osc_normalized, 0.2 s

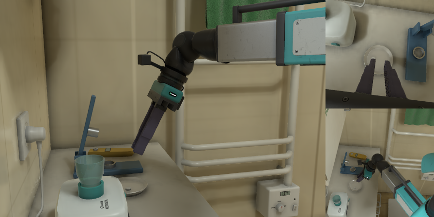R 69 709 106, -31 33 -89, 72 69 0, 21. Camera -536 272 331, 84 51 -17, 52 -85 0

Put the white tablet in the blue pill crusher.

[-0.064, -0.052, -0.195, 0.000, 0.000, 0.000, 0.67]
